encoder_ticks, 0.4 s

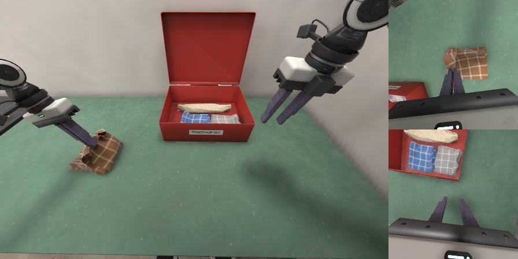R joints 111 55 -92 108 103 -91 -126, 457 -233 1012, 14 11 -98, 0 -99 -11, 40. L joints 111 69 -116 90 114 -80 14, 457 371 895, -2 -30 -95, 4 95 -30, 4. Torso joints 309. Base. Head 0 46. Camera 151 0 1280, 70 0 -72, 0 -100 0
3314,2679,1003,3272,3224,1009,612,40,3309,2834,730,3069,3349,1142,2204,4,309,0,0,2048,2049,2569

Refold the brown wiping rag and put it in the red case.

3312,2679,1002,3273,3222,1011,612,40,3285,2842,717,2993,3406,1146,2100,0,311,0,0,2048,2049,2569
